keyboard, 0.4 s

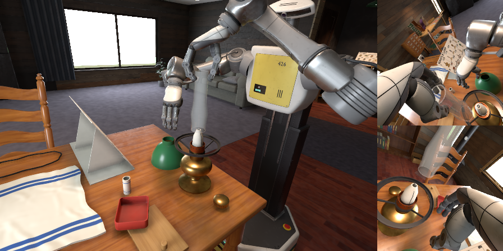R -40 316 751, 0 100 0, -16 0 -99, 54, tips 13 16 134, 25 85 136, 6 86 136, -11 86 131. L 47 105 636, 1 100 0, 99 -1 -16, 35, tips 15 -26 134, 26 -77 136, 7 -77 135, -11 -70 131. Base. Camera 1317, 2 40 92, 100 -5 0

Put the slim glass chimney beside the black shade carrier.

R> d63 r45 s44 q4 index 0 2 0 L> a9 f32 s74 q2 x14 thumb -1 1 1
